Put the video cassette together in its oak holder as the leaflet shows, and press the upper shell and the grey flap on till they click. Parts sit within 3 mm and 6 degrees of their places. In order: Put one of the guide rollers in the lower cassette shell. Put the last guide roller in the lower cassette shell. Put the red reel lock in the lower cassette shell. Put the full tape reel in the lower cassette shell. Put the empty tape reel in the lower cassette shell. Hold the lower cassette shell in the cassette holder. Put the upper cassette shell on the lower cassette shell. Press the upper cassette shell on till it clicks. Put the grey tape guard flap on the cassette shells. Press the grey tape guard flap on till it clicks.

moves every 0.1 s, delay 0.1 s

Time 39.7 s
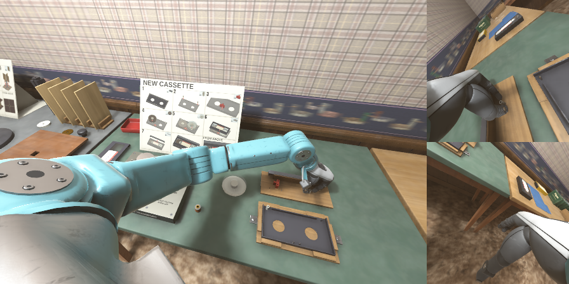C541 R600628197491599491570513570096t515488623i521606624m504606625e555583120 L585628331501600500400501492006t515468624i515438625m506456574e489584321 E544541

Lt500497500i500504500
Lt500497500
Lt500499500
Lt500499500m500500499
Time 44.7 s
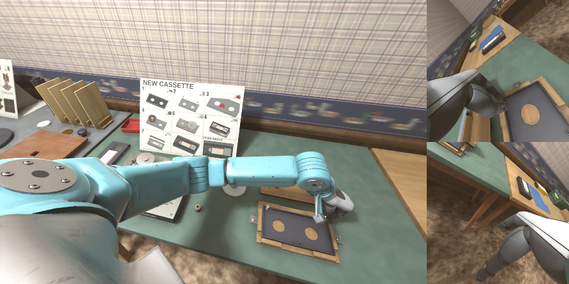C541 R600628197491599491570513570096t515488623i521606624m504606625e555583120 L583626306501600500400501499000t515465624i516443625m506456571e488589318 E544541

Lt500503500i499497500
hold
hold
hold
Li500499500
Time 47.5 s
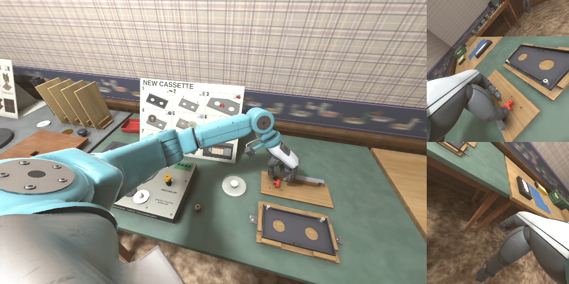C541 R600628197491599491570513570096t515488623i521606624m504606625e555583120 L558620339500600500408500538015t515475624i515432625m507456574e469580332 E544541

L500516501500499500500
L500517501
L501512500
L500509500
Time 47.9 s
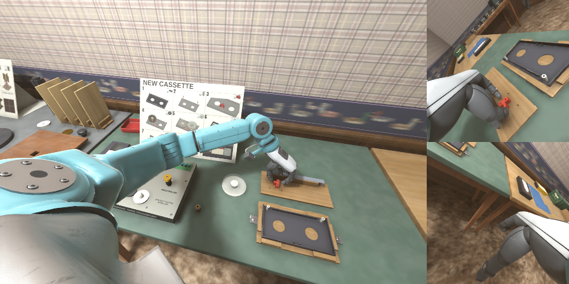C541 R600628197491599491570513570096t515488623i521606624m504606625e555583120 L558626339500600500407500538015t515475624i515432625m507456574e469582331 E544541

L500506500
L500503500
hold
hold
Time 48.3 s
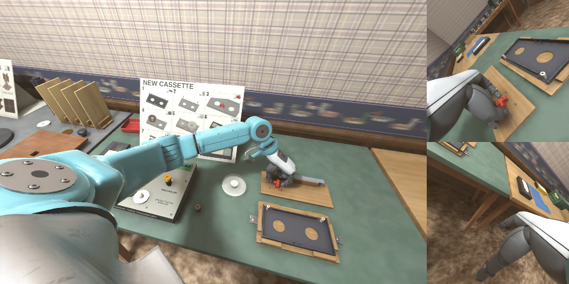C541 R600628197491599491570513570096t515488623i521606624m504606625e555583120 L558628339500600500407500538015t515475624i515432625m507456574e469583330 E544541

Lt500494500i500504500
hold
Li500504500
Lt500496500i500505500
Lt501500500i500501500
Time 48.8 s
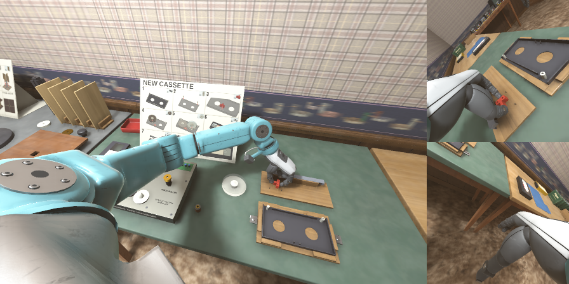C541 R600628197491599491570513570096t515488623i521606624m504606625e555583120 L558628339500600500407500538008t515469624i515435625m507456574e469583330 E544541

Lt501497499i501503499m500500498
L500498500m500500497
L500496500t500496499i500503499
L500491500m500500497
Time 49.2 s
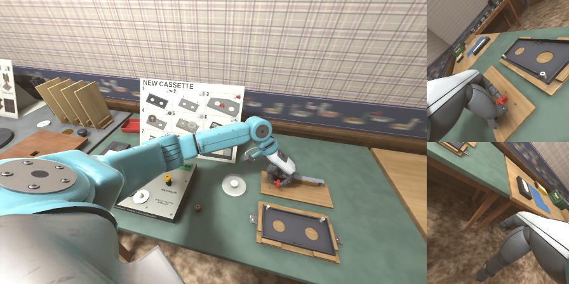C541 R600628197491599491570513570096t515488623i521606624m504606625e555583120 L558628339500600500407500538006t515468624i516437625m507456573e469583330 E544541

L500485500
L500486500
L500493500
hold
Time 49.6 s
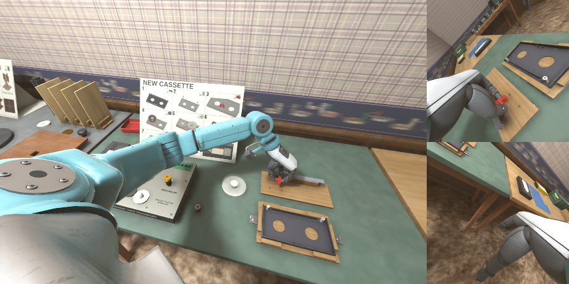C541 R600628197491599491570513570096t515488623i521606624m504606625e555583120 L558623339500600500407500538006t515468624i515437625m507456570e469581331 E544541

hold
hold
L500488496500504500500
L500478492500508500500
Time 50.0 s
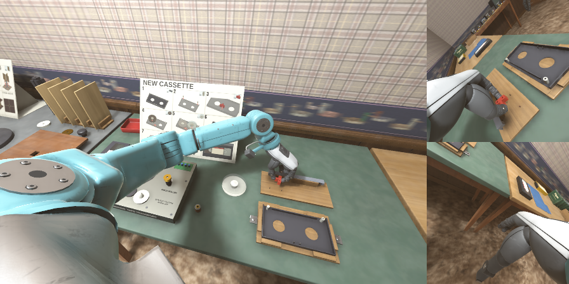C541 R600628197491599491570513570096t515488623i521606624m504606625e555583120 L558622339500600500407500538006t515468624i515437625m507456570e469581331 E544541

L501478487500515500500
L501486481500521500500e512490503
L501492477500525500500
L500497475500526501500
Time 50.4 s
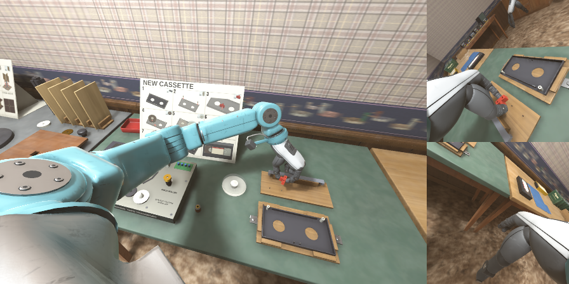C541 R600628197491599491570513570096t515488623i521606624m504606625e555583120 L559614332500600500419500559006t515468624i515437625m507456570e472577332 E544541

L500501473500528501500
L501503472500529500500
L500502470501529499500
L499500466501529499500
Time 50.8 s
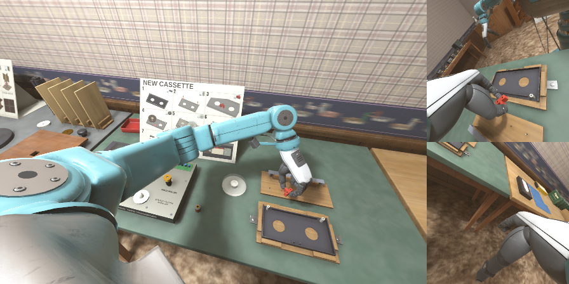C541 R600628197491599491570513570096t515488623i521606624m504606625e555583120 L559615322500600500445500584006t515468624i515437625m507456570e480576331 E544541

L500498462501529500500
L501498460501529501500
L502501463501527501500
L502504467501525501500
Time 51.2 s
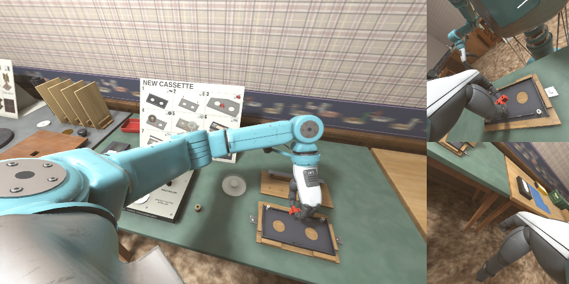C541 R600628197491599491570513570096t515488623i521606624m504606625e555583120 L559614305501600502490498599006t515468624i515437625m507456570e489576327 E544541

L501507471500522502500
L501510475500519502500e518496490
L501516483500513501500e512495494
L501518490500508500500e507498495
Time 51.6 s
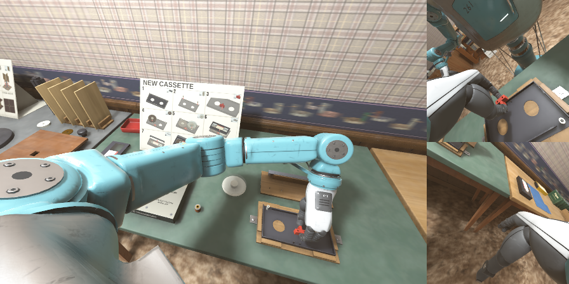C541 R600628197491599491570513570096t515488623i521606624m504606625e555583120 L559618294500600503520498598006t515468624i515437625m507456570e498575321 E544541

L501513495499504500500
hold
L500501500500500500500
hold
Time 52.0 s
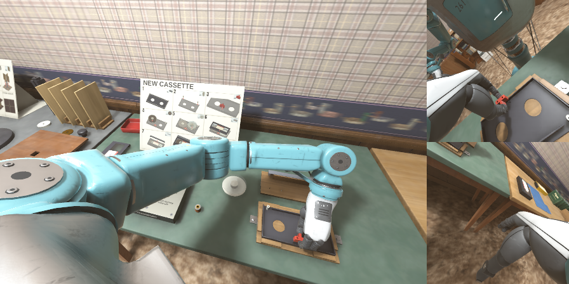C541 R600629197491599491570513570096t515488623i521606624m504606625e555583120 L559622292500600502525498597006t515468624i515437625m507456570e500575320 E544541

hold
L500502501
L501503502499499500500
L501504501
L501504500
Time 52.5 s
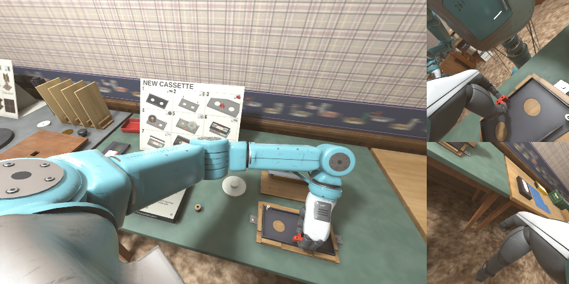C541 R600629197491599491570513570096t515488623i521606624m504606625e555583120 L559623292500600502525499597006t515468624i515437625m507456570e500576320 E544541

L500504500
L500504500
L500503500
L500503500
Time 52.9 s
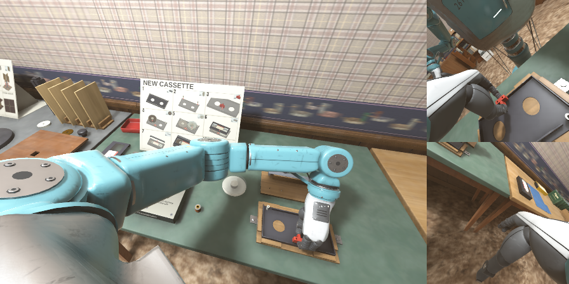C541 R600629197491599491570513570096t515488623i521606624m504606625e555583120 L560625292500600501524499597006t515468624i515437625m507456570e500576319 E544541

L500503500
L500503500
hold
hold
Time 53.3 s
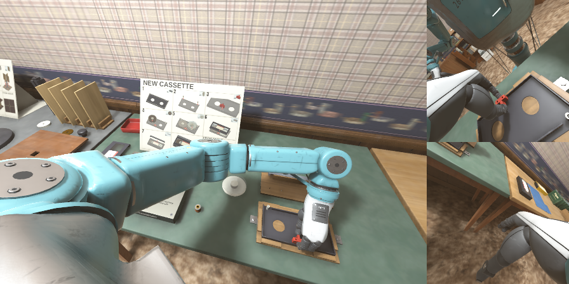C541 R600629197491599491570513570096t515488623i521606624m504606625e555583120 L560626292500600501525499597006t515468624i515437625m507456570e500577319 E544541

hold
Lt499499500i500501500
Lt500499500i500501500
Lt500501500i500499500
Lt500502500i500498500
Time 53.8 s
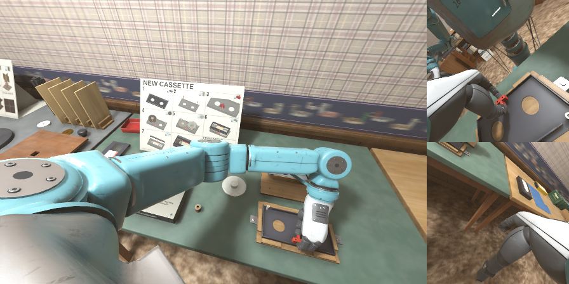C541 R600629197491599491570513570096t515488623i521606624m504606625e555583120 L560626292500600501525499597006t515468624i515437625m507456570e500577319 E544541

Lt500503500i500497500
hold
Lt501503500m500500502
hold
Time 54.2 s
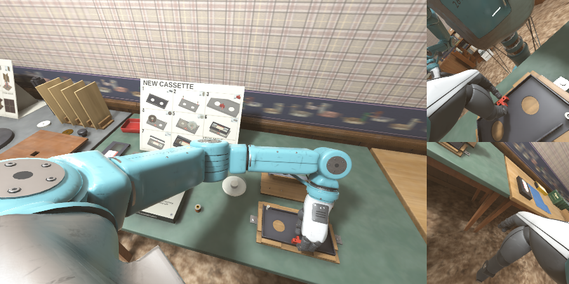C541 R600629197491599491570513570096t515488623i521606624m504606625e555583120 L560626292500600501525499597010t515471624i515434625m507456570e500577319 E544541

Lt500502500i500499500
Lm500500502
Lt500501500
hold
Lm499500501
hold
L500497500
L500494500m500500501
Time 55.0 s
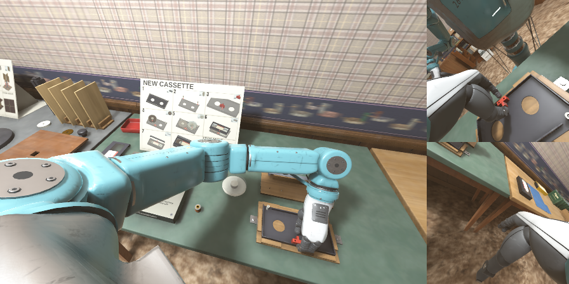C541 R600629197491599491570513570096t515488623i521606624m504606625e555583120 L560626292500600501525499597014t515473624i515433625m506456574e500577319 E544541

L500489500
L499485500t500504500i500497500
L491481503t500509500i500491500e493488513
L481479505t500514500i500486500e483487520
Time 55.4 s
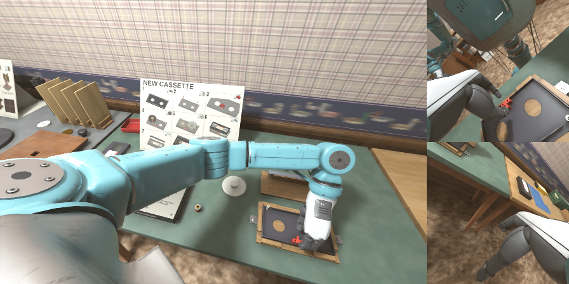C541 R600629197491599491570513570096t515488623i521606624m504606625e555583120 L559622292500600501525499597014t515474624i515432625m506456574e500575320 E544541

L468481509500499501500t500517500i500483500e471493524
L458484511500498501500t500519500i500482500
L451487513500498502500t500519500i500482500
L448488513500497502500t500519499i500483499
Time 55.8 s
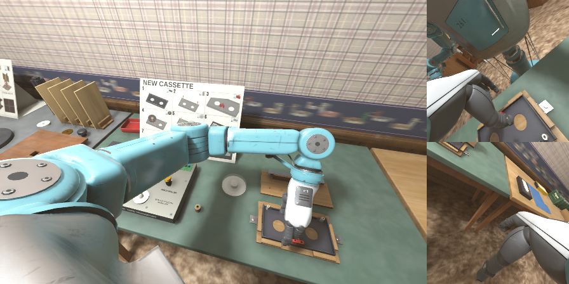C541 R600628197491599491570513570096t515488623i521606624m504606625e554583120 L547614296500600502523498597041t515492625i515414625m506456574e488572329 E544541

L446490513501496502500i500488499
L445491514501496502500
L445492514500496501500
L445492513500495501500
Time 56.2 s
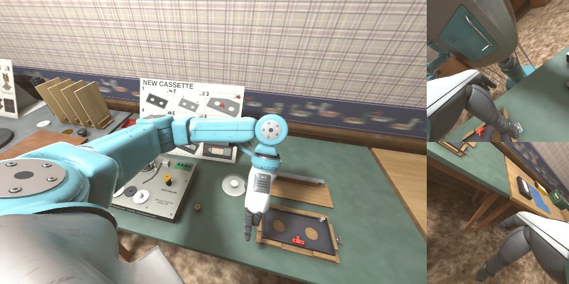C541 R600628197491599491570513570096t515488623i521606624m504606625e555583120 L525609301498600503518497598069t515510624i515396624m506456574e466571337 E544541

L445492513500494502500e439481503
L446493512500493502500
L446493511500491502500
L446493511501490501500
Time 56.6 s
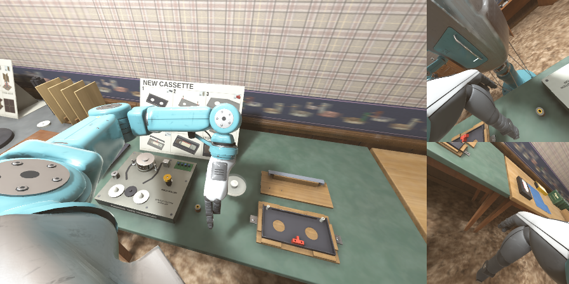C541 R600628197491599491570513570096t515488623i521606624m504606625e555583120 L499606307496600503508497600069t515511623i515398625m506456574e441564338 E544541

L446493511501488501500
L446493510501486501500
L446492509501484501500
L446492508501483501500
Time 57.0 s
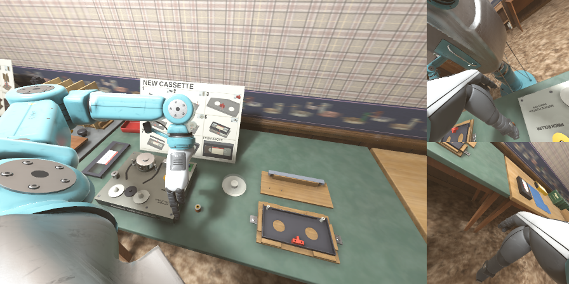C541 R600628197491599491570513570096t515488623i521606624m504606625e555583120 L476602312495600504489495599069t515511623i515398625m506456574e414549329 E544541

L447494507501482500500
L449495507501481500500e469451449
L450496508501481500500e476462450
L450498508501481500500
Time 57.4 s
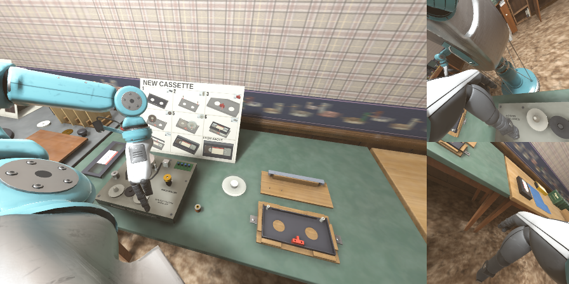C541 R600628197491599491570513570096t515488623i521606624m504606625e555583120 L454600315494600504464494593069t515511623i515398625m506456574e396525310 E544541

L447501509501481500500
L444504510501482499500
L442507513500484499500
L442510514500486499500
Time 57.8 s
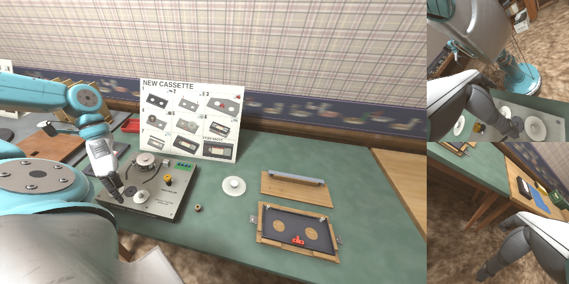C541 R600628197491599491570513570096t515488623i521606624m504606625e555583120 L432601319495600503440494580069t515511623i515398625m506456574e390515292 E544541

L444512515500489499500
L447513515499492499500
L449516516499494499500
L451518516499495499500
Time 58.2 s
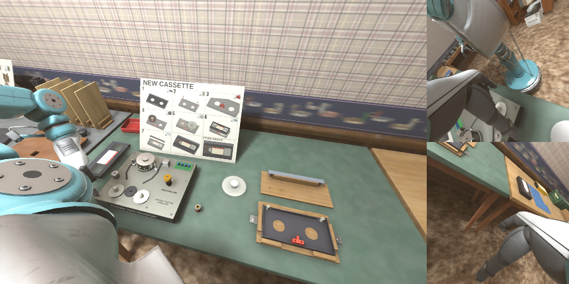C541 R600628197491599491570513570096t515488623i521606624m504606625e555583120 L411605325497600502429496570069t515511623i515398625m506456574e388517287 E544541

L454519516500497499500
L458519515500498499500
L465520513e501525519
L472520511499499500500e502526516
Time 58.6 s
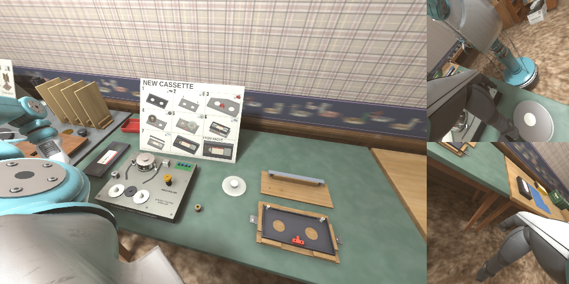C541 R600628197491599491570513570096t515488623i521606624m504606625e555583120 L390614332500600501425499566069t515511623i515398625m506456574e387526293 E544541

L481520508e501527513
L488518506e501522509
L494511503
L498504501
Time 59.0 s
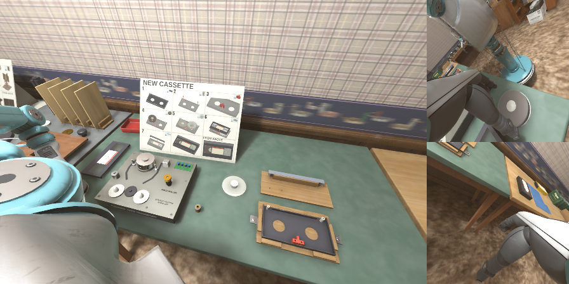C541 R600628197491599491570513570096t515488623i521606624m504606625e555583120 L382622335500600500424500565069t515511623i515398625m506456574e388537299 E544541

hold
L501500500500500500500
hold
L499505499
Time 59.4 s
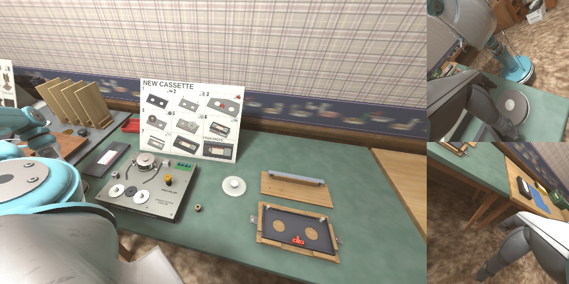C541 R600629197491599491570513570096t515488623i521606624m504606625e555583120 L382622335500600500424500565069t515511623i515398625m506456574e388538299 E544541

L498513498
L499516499e501511503
L500514500e500513501
L500510500
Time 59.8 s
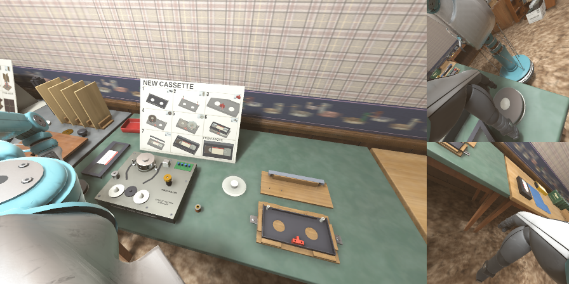C541 R600628197491599491570513570096t515488623i521606624m504606625e555583120 L382627334500600500424500565069t515511623i515398625m506456574e388540300 E544541

L500507499
L500504500
hold
hold
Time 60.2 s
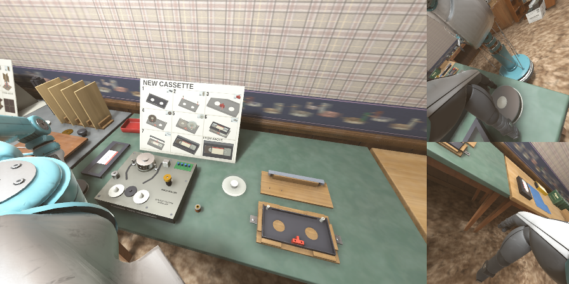C541 R600628197491599491570513570096t515488623i521606624m504606625e555583120 L382630334500600500424500565069t515511623i515398625m506456574e389543301 E544541

hold
Lt500492501i500506501
Lt500486501i500511501
Lt500486500i500511500
Lt500495500i500504499
Lt500498501i500498500m500500499
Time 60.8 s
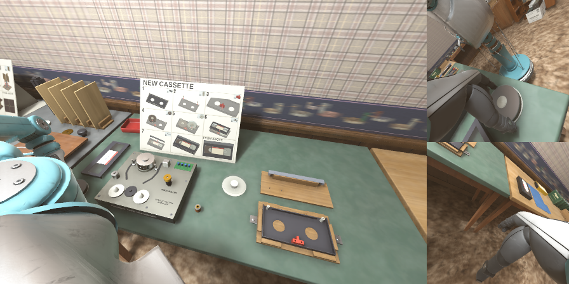C541 R600628197491599491570513570096t515488623i521606624m504606625e555583120 L382630334500600500424500565056t515502624i515405626m506456574e389543301 E544541

Lt500495502i500504503m500500497
Lt500490502i500509503
Lt500491501m500500497
Lt500490501i500511502m500500497
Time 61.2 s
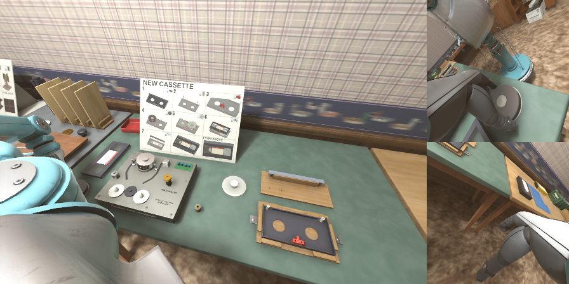C541 R600628197491599491570513570096t515488623i521606624m504606625e555583120 L382630334500600500424500565056t515501625i515403626m506456573e389543301 E544541

Lm500500497
Lm500500497
L500500500m500500497
L500498500
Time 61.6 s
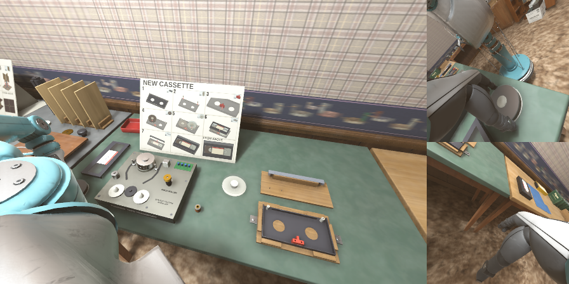C541 R600628197491599491570513570096t515488623i521606624m504606625e555583120 L382629334500600500424500565055t515501625i515404627m506456569e389543301 E544541

L500495500m500500497
L500490500
L500486499m500500497
L500487499
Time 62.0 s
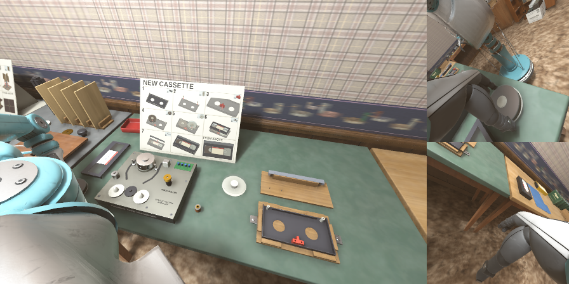C541 R600628197491599491570513570096t515488623i521606624m504606625e555583120 L382627334500600500424500565055t515501625i515404627m506456565e388542300 E544541

L500493500
Lm500499499
hold
hold
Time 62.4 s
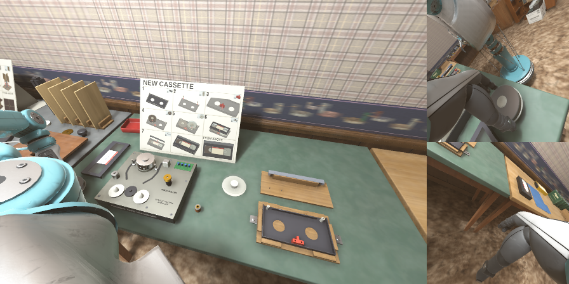C541 R600628197491599491570513570096t515488623i521606624m504606625e555583120 L382624334500600500424500565056t515501625i515404627m506455563e388540298 E544541

L503488500500499500500
L508476499
L518468498500497500500
L528467498500495500500
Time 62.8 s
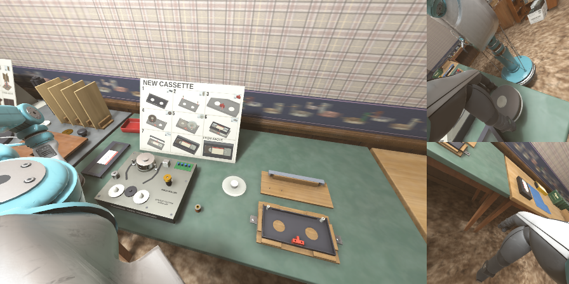C541 R600628197491599491570513570096t515488623i521606624m504606625e555583120 L384618334500600500424500564056t515501625i515404627m506455563e387537296 E544541

L539468497500493500500
L547471497500492500500
L551475496499492499500
L553479496499492499500
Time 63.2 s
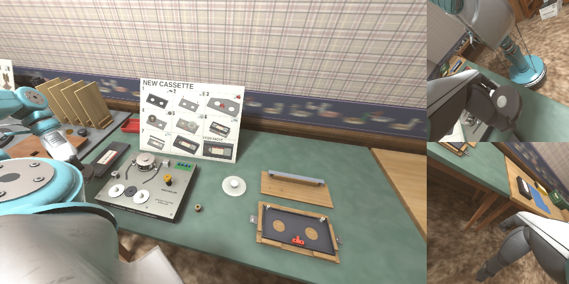C541 R600628197491599491570513570096t515488623i521606624m504606625e555583120 L398606333499600500418499558056t515501625i515404627m506455563e385529287 E544541

L555483497499491499500
L556486497500491499500
L556489497500491499500
L557491497500491499500
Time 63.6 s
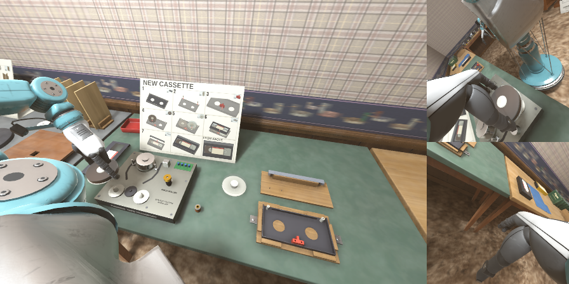C541 R600628197491599491570513570096t515488623i521606624m504606625e555583120 L424598331499600500411499546056t515501625i515404627m506455563e385525284 E544541

L558494497500492499500
L558496498500492499500
L557498498500492499500
L557499498500492498500
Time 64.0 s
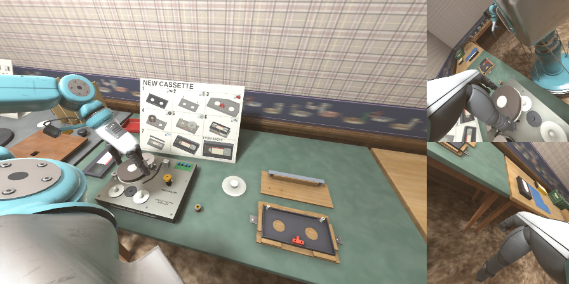C541 R600628197491599491570513570096t515488623i521606624m504606625e555583120 L448595330498600499406499535056t515501625i515404627m506455563e386523288 E544541

L558502498500493498500
L558504499500493499500
L558506499501493499500
L558507498501492499500
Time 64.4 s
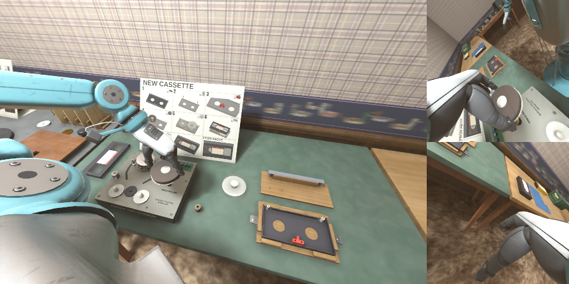C541 R600628197491599491570513570096t515488623i521606624m504606625e555583120 L471596328499600499403499525056t515501625i515404627m506455563e391525301 E544541

L558509497500492498500
L557510496500492498500
L557511495501491499500
L557512493501490499500
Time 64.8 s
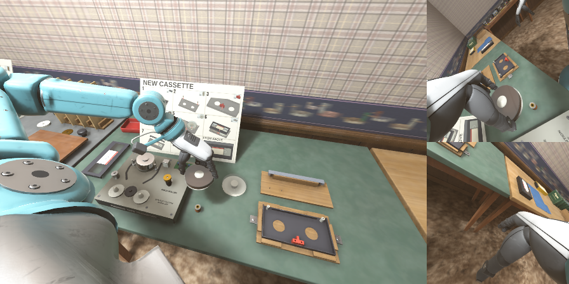C541 R600628197491599491570513570096t515488623i521606624m504606625e555583120 L492600327500600499401500516056t515501625i515404627m506455563e401535318 E544541

L556513491500489499500
L555513489500487499500
L555513486501485499500
L554512482501483499500
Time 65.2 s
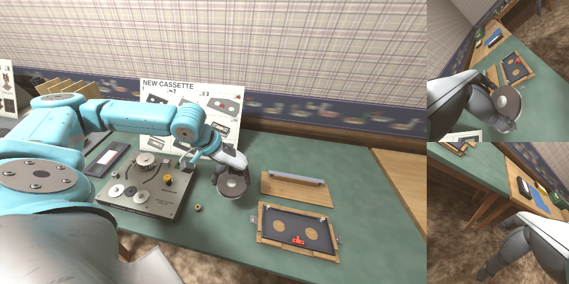C541 R600628197491599491570513570096t515488623i521606624m504606625e555583120 L518605322501600500400501498056t515501625i515404627m506455563e419555332 E544541

L550512478500482500500
L546512476500481500500e564537502
L540512476500481500500e559531496
L534512477500482500500
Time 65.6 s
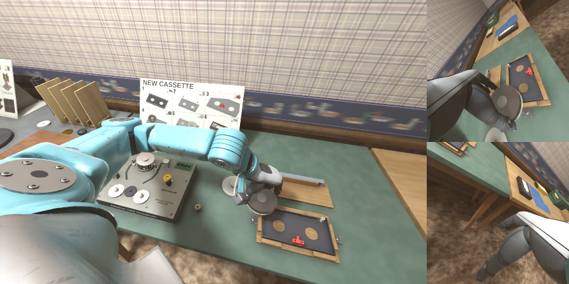C541 R600628197491599491570513570096t515488623i521606624m504606625e555583120 L538610313501600500404501472056t515501625i515404627m506455563e445572336 E544541

L526514479500485500500
L520516482500487500500
L514519487500491500500
L509519491500494500500
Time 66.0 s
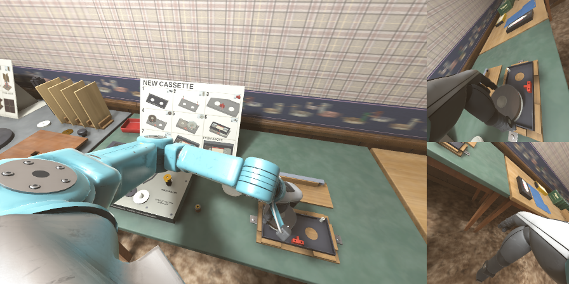C541 R600628197491599491570513570096t515488623i521606624m504606625e555583120 L549617304501600499412500452056t515501625i515404627m506455563e464583331 E544541

L504513495
L501505498
hold
hold
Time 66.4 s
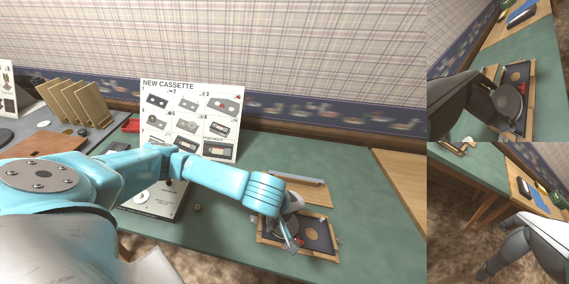C541 R600628197491599491570513570096t515488623i521606624m504606625e555583120 L550621303500600499414500449056t515501625i515404627m506455563e467587328 E544541

hold
L500502502499500501500
L500505503
L500507502499500501500
L500507500
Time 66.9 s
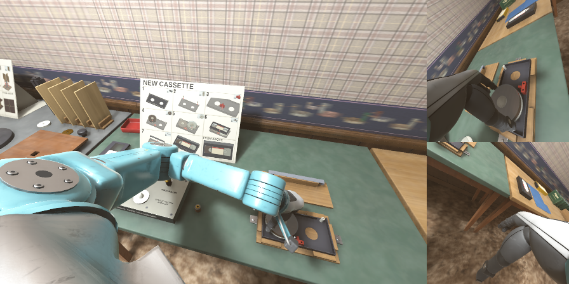C541 R600628197491599491570513570096t515488623i521606624m504606625e555583120 L550623303500600498414499449056t515501625i515404627m506455563e466587328 E544541

L500506500
L500505500
L500505500
L500504500
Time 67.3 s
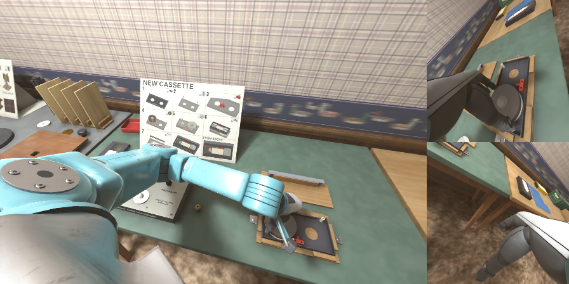C541 R600628197491599491570513570096t515488623i521606624m504606625e555583120 L550625303499600498414498449056t515501625i515404627m506455563e466588327 E544541

L500503500
L500502500
L500502500
hold
